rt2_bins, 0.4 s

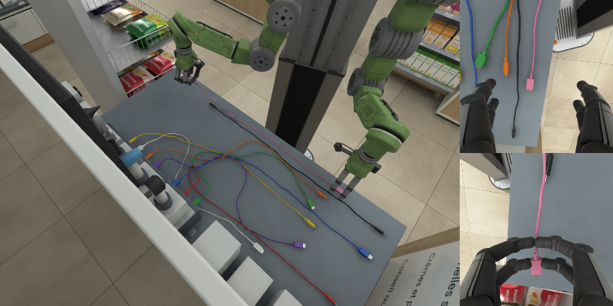R 135 -471 61, -1 -1 -100, 99 -16 0, 0, tips 18 -8 130, 18 5 129, -18 14 129, -18 -15 130. L 350 238 69, 0 0 -100, -96 26 0, 126, tips 18 74 147, 18 -74 147, -18 -74 147, -18 74 147. Base. Camera 835 13 821, -48 -20 -85, -39 92 1

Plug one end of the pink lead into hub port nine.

0 181 110 133 128 128 182 254 128 128 128 128 128 128 128 128 128 128 128 128 128 128 128 128 128 128 0 128 128 128 128 128 128 128 128 128 128 128 128 128 128 128
